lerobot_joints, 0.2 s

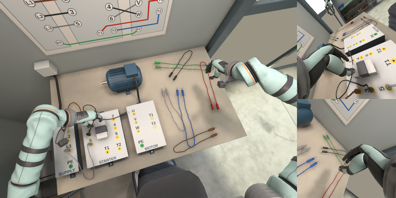R joints 107 86 -90 106 -118 70 -149, 555 -299 226, 0 0 -100, 100 0 0, 19, tips 13 24 104, 18 55 105, 3 55 105. L joints 54 64 -27 96 137 -100 0, 486 240 150, -17 -6 -98, -33 95 0, 16, tips 13 -19 105, 13 -59 106, 5 -37 62. Torso joints 232. Base. Camera 331 86 781, 30 -14 -94, -27 -96 6
{"right_j1.pos": 106.7, "right_j2.pos": 85.6, "right_j3.pos": -90.1, "right_j4.pos": 106.4, "right_j5.pos": -118.2, "right_j6.pos": 69.6, "right_j7.pos": -149.4, "right_grip.pos": 24, "right_thumb_x.pos": 12.9, "right_thumb_y.pos": 23.5, "right_thumb_z.pos": 104.3, "right_index_x.pos": 17.7, "right_index_y.pos": 54.9, "right_index_z.pos": 105.3, "right_middle_x.pos": 3.5, "right_middle_y.pos": 55.4, "right_middle_z.pos": 105.4, "left_j1.pos": 53.8, "left_j2.pos": 64.5, "left_j3.pos": -26.5, "left_j4.pos": 95.5, "left_j5.pos": 136.7, "left_j6.pos": -100.2, "left_j7.pos": -0.1, "left_grip.pos": 20, "left_thumb_x.pos": 13.2, "left_thumb_y.pos": -19.1, "left_thumb_z.pos": 104.6, "left_index_x.pos": 13.1, "left_index_y.pos": -59.3, "left_index_z.pos": 105.6, "left_middle_x.pos": 5.3, "left_middle_y.pos": -36.5, "left_middle_z.pos": 62.3, "t1.pos": 231.7, "forward.pos": 0.0, "left.pos": 0.0, "turn_left.pos": 0.0}

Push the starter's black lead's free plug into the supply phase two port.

{"right_j1.pos": 106.7, "right_j2.pos": 85.6, "right_j3.pos": -90.1, "right_j4.pos": 106.4, "right_j5.pos": -118.2, "right_j6.pos": 69.6, "right_j7.pos": -149.4, "right_grip.pos": 24, "right_thumb_x.pos": 12.7, "right_thumb_y.pos": 22.8, "right_thumb_z.pos": 104.7, "right_index_x.pos": 17.7, "right_index_y.pos": 55.2, "right_index_z.pos": 105.7, "right_middle_x.pos": 3.5, "right_middle_y.pos": 55.6, "right_middle_z.pos": 105.4, "left_j1.pos": 52.8, "left_j2.pos": 65.3, "left_j3.pos": -27.4, "left_j4.pos": 98.9, "left_j5.pos": 129.6, "left_j6.pos": -91.1, "left_j7.pos": 12.2, "left_grip.pos": 15, "left_thumb_x.pos": 13.1, "left_thumb_y.pos": -22.6, "left_thumb_z.pos": 104.6, "left_index_x.pos": 13.1, "left_index_y.pos": -55.3, "left_index_z.pos": 105.6, "left_middle_x.pos": 5.2, "left_middle_y.pos": -35.9, "left_middle_z.pos": 61.7, "t1.pos": 231.7, "forward.pos": 0.0, "left.pos": 0.0, "turn_left.pos": 0.0}
